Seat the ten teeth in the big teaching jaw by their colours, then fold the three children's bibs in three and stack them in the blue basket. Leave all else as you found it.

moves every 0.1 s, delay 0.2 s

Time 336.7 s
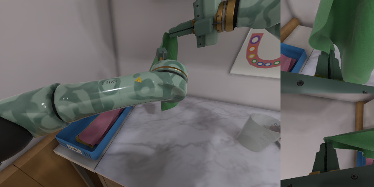C532 R524504354428526565538593504002e619531297 L513548349498549587595527487002e446528277 E475532

R493504507488502510500 L484482487494496515500
R493504507488502510500 L483481488494496515500
R493504507488502510500 L483481488494496515500
R494503507488502511500 L484481487494496516500
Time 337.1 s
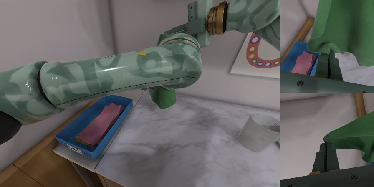C532 R521506357426527562523596486002e618530299 L506541343482554582587547488002e449520275 E475532

R494503506488502511500 L484481487494496516500
R493504506487502511500 L484481487494496515500
R492504507487502510500 L483480487494496515500
R492504507488502510500 L483480487495496515500
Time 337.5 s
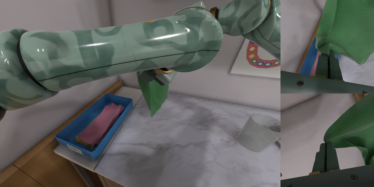C532 R518508361424526559507594467002e616531301 L499533338465555576575565488002e451511271 E475532

R491504507488502510500 L484480487495496516500
R487503507488502510500 L484480487494496516500
R481503507487501510500e490493509 L484480487494497515500e507478485
R475503507487500509500 L483480487494496515500e507476482
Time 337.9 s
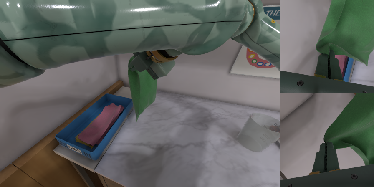C532 R515510364422525557492586450002e613530304 L492524333449551569559579485002e454503267 E475532

R470502506488499508500 L481480487494495515500
R467501505488498507500 L477481487494495514500
R466502505489497506500 L471485488495494511500
R464501505491497506500 L466488489495492508500
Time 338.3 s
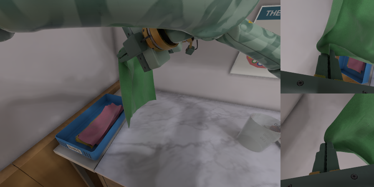C532 R505511367419526553483575437002e608527308 L485517328436545562544588481002e456495261 E475532

R465501504491497506500 L464491490496491506500
R466500504491497505500 L464496492498491503500
R466500504491497505500 L464499494499491500500e482495495
R465501504491498505500 L464500495498491499500e481497497
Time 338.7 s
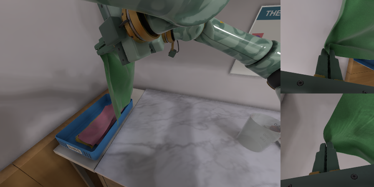C532 R490512369414526545480563425002e598525315 L472512324425540552534592479002e452489256 E475532

R465501504491498505500 L463501495498491499500
R466499503492497505500 L464501495499491498500
R467500503492497505500 L466501495500492498500
R472501504493498504500 L471501496500493499500
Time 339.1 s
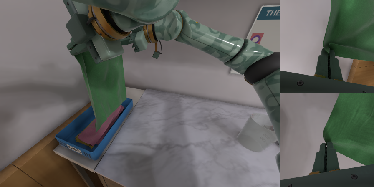C532 R475512371411526538479550416002e586524321 L456512322419541541537591481002e444487254 E475532

R479500503494498503500 L478501497499495499500
R490499501 L489499497
L497499498500499500500
L501499499
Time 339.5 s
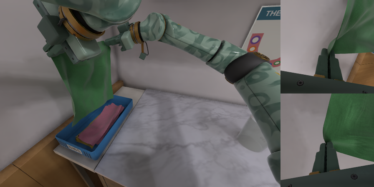C532 R462513373408524531480539410002e574525325 L443513321416544532541590484002e437486252 E475532

hold
R500499499
hold
hold
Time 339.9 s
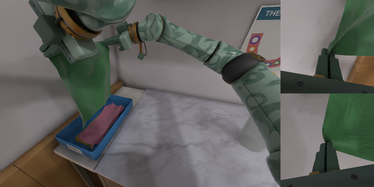C532 R462513373408524531480539410002e574525325 L443513320416544531541590484002e438486252 E475532

hold
R500499499
hold
hold
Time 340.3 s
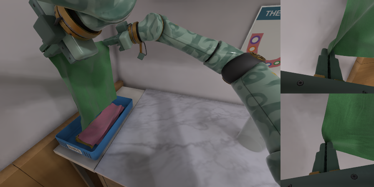C532 R462513373408524531480539410002e574525325 L443513320416544531541590485002e438486252 E475532

hold
hold
hold
hold
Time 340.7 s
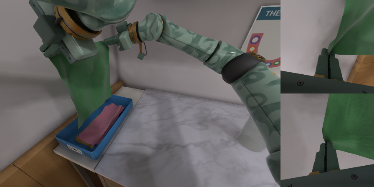C532 R462513373408524531480539410002e574525326 L443513320416544531541590484002e438486252 E475532

hold
hold
hold
hold
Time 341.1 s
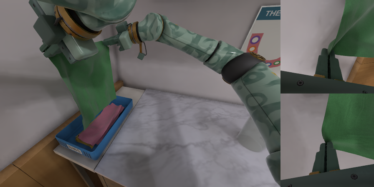C532 R462513373408524531480539410002e574525325 L443513320416544531541590484002e438486252 E475532

hold
hold
hold
hold
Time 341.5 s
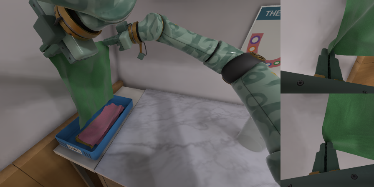C532 R462513373408524531480539410002e574525325 L443513320416544531541590484002e438486252 E475532

hold
hold
hold
hold
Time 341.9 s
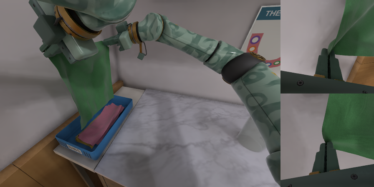C532 R462513373408524531480539410002e574525325 L443513320416544531541590484002e438486252 E475532

hold
hold
hold
hold
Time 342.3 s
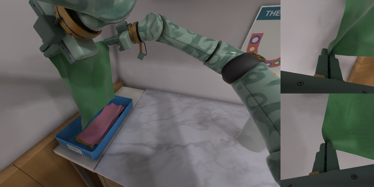C532 R462513373408524531480539410002e574525325 L443513320416544531541590484002e438486252 E475532

hold
hold
hold
hold
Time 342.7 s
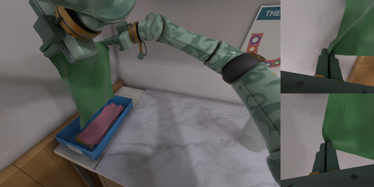C532 R462513373408524531480539410002e574525325 L443513320416544531541590484002e438486252 E475532

hold
hold
hold
hold
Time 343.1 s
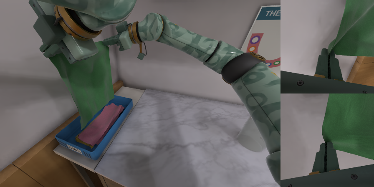C532 R462513373408524531480539410002e574525325 L443513320416544531541590484002e438486252 E475532

R504501498 L504501498
R509504496 L509504496
R515507494 L515507494
R518510493 L518510493
R516514494 L516514494500500499500
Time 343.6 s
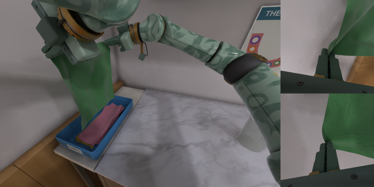C532 R465514372408524531480539410002e578526325 L445514320416544531541590485002e440485252 E475532

R512518496 L512518496499500498500
R505521498 L505521498499500497500
R499522499 L500522500499500497500
R493521502 L493521502499500497500
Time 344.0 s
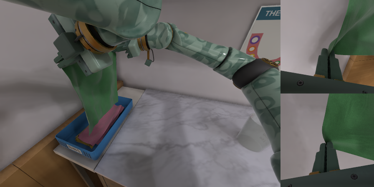C532 R471521370408524531480539410002e584530324 L451521318416545531542589484002e444486252 E475532

R489519503 L489519503499500497500
R486517504 L486517504499500497500e482511508
R485516505e488503504 L485517504499500498500e481513509
R485517505 L484516505499500498500
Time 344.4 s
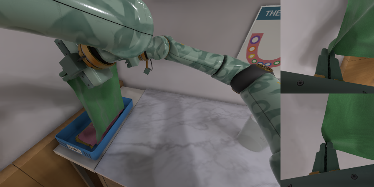C532 R467530371408524531480539410002e581534325 L448530319418549530546587483002e438489255 E475532

R485516505 L485516505499500498500
R485516505 L485516505500500498500
R485516505 L485516505500500498500
R485516505 L485516505
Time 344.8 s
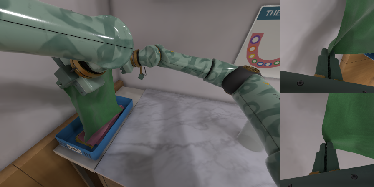C532 R462536373408524531480539410002e577535327 L442536321420552530549585481002e432493258 E475532

R485517505 L485516505499500498500
R485516506 L485516505
R485516505 L484516505500500498500
R485516504 L485516505500500498500
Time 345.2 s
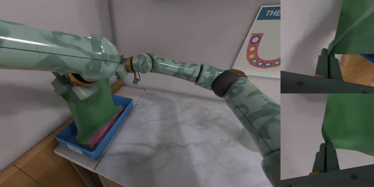C532 R455543376408524531480539410002e571538328 L436543323421554529551584481002e426498260 E475532

R486516505 L485516504
R488512504 L488513504499500499500e486515503
R492509503 L492509502
R496503501 L496504501
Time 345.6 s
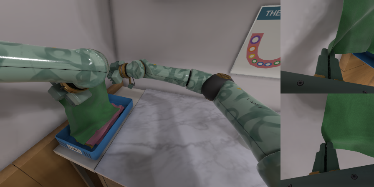C532 R448552379408524531480539410002e563543329 L428551326423557529553583481002e418506262 E475532

hold
hold
hold
hold
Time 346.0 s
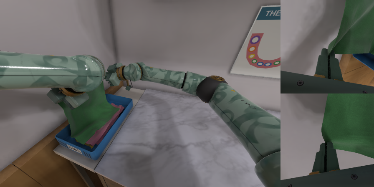C532 R446553379408524531480539410002e561544330 L426553327423557528553582480002e417507263 E475532

hold
hold
hold
hold
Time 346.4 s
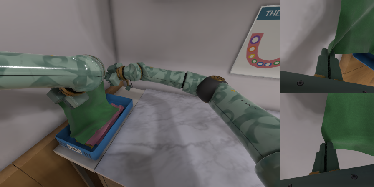C532 R446553379408524531480539410002e561544330 L426553327423557528553582480002e417507263 E475532

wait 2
R504496498 L504496498
R507491497 L508491496
R511486496 L513486495501500501500
R513483495 L515484495501500502500
R514482495 L515484494
R514482494 L516483494501500502500
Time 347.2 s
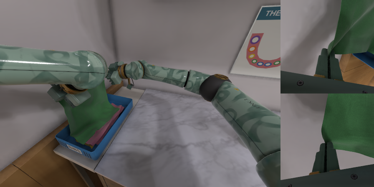C532 R449549378408524531480539410002e566541329 L430549325422556529552583481002e421503262 E475532

R514482494 L515483494501500502500
R515482494 L516483494500500502500
R514481494 L515483494500500502500
R514482495 L515483494501500502500
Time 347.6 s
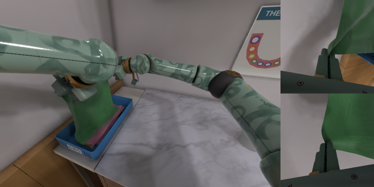C532 R455542376408524531480539410002e572538328 L437542323421554529550584481002e428497260 E475532

R514482495 L516483494
R514483494 L516484494501500502500e515492496
R515482494 L517484494
R515483495 L517485494501500502500
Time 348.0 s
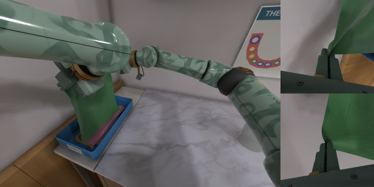C532 R461535374408524531480539410002e577535327 L443535321420551530548586482002e435492258 E475532

R516484494e514490494 L519486494501500502500
R516485494e514492494 L519489494501500502500
R514488495 L516491495501500502500
R510491497 L511494496
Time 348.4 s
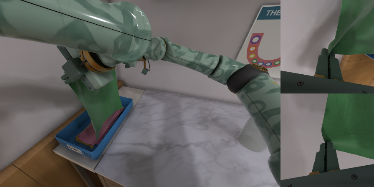C532 R468528372408524531480539410002e583531324 L451529319418548530545587483002e443488255 E475532

R505495498 L506496497
R501498498
hold
hold
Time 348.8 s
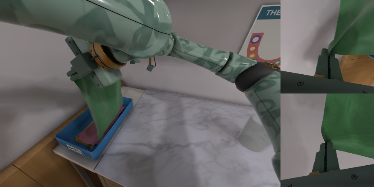C532 R472524371408524531480539410002e585531323 L455527317417547531544588484002e447487254 E475532

hold
hold
hold
hold
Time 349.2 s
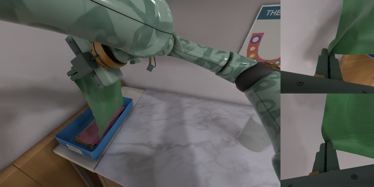C532 R472524371408524531480539410002e585531323 L455527317417547531544588484002e447487254 E475532

hold
hold
hold
hold
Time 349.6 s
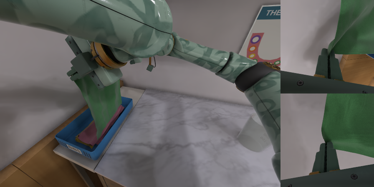C532 R472524371408524531480539410002e585531323 L455527317417547531544588484002e447487254 E475532

hold
hold
hold
hold
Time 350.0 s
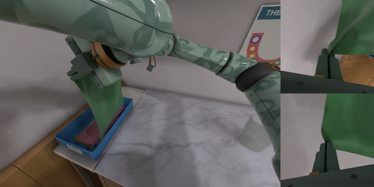C532 R472524371408524531480539410002e585531323 L455527317417547531544588484002e447487254 E475532

hold
hold
hold
hold
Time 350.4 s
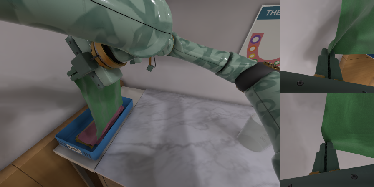C532 R472524371408524531480539410002e585531323 L455527317417547531544588484002e447487254 E475532

hold
hold
hold
hold
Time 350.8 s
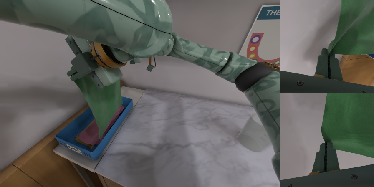C532 R472524371408524531480539410002e585531323 L455527317417547531544588484002e447487254 E475532

hold
hold
hold
hold
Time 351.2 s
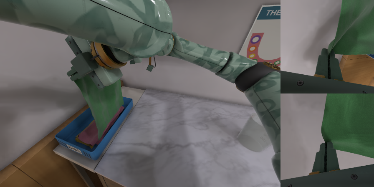C532 R472524371408524531480539410002e585531323 L455527317417547531544588484002e447487254 E475532

hold
hold
hold
hold
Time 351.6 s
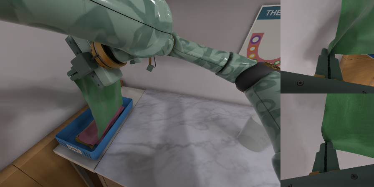C532 R472524371408524531480539410002e585531323 L455527317417547531544588484002e447487254 E475532

hold
R498503500 L498504500
R495508501 L495510501
R492514502 L491515502499500499500
R489517502 L488517503499500498500
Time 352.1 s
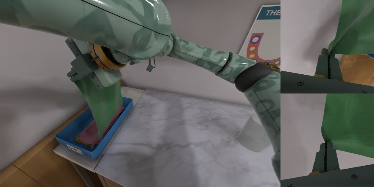C532 R471526371408524531480539410002e585531324 L454529318417547531544588484002e446488255 E475532

R487517503 L486517504
R486516504 L484515504500500498500
R485516505 L484514505499500498500e480511507
R485515505 L483514505499500498500e480513508
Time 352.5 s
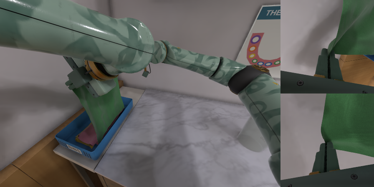C532 R465533373408524531480539410002e581534325 L448536319419549530546587483002e439491257 E475532

R485515504 L483514505499500498500
R485515504 L483514505500500498500
R485514505 L483514505500500498500
R485515505 L483514505499500498500
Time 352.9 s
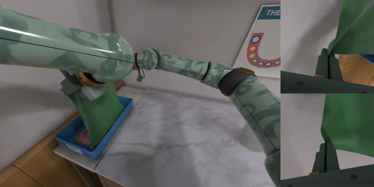C532 R460539374408524531480539410002e576536327 L442542322420552530549585482002e433495260 E475532

R485514505 L483513505499500498500
R485515504 L483513505500500498500
R485514504 L483514505500500498500
R485514505 L484514504499500498500
